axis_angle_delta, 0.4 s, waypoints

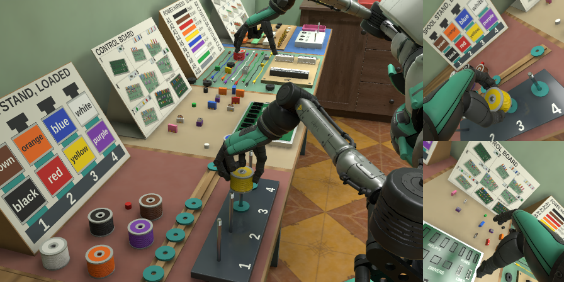R 553 -302 1027, -1 0 -100, 100 -1 -1, 96, tips 15 -12 123, 23 106 124, 6 106 125, -10 40 67, -21 39 60. L 465 225 904, 0 2 -100, -100 -1 0, 44, tips 15 -16 124, 24 -76 125, 7 -75 125, -10 -43 56, -22 -42 51. Base. Camera 279 1048 1436, 26 -84 -47, -96 -30 0

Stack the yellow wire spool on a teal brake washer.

right position: 0.0 0.0 0.0; thumb: 0.0 0.0 0.0; index: 0.0 0.0 0.0; middle: 0.0 0.0 0.0; ring: 0.0 0.0 0.0; little: 0.0 0.0 0.0
left position: 0.0 0.0 -4.6; rotation: -0.24 -0.96 -0.16 0.1; gripper: 3.0; thumb: 0.1 -1.3 -0.2; index: -0.1 0.7 -0.1; middle: 0.0 0.8 -0.2; ring: 0.0 0.0 0.0; little: 0.0 0.0 0.0
base: 0.0 0.0 0.0
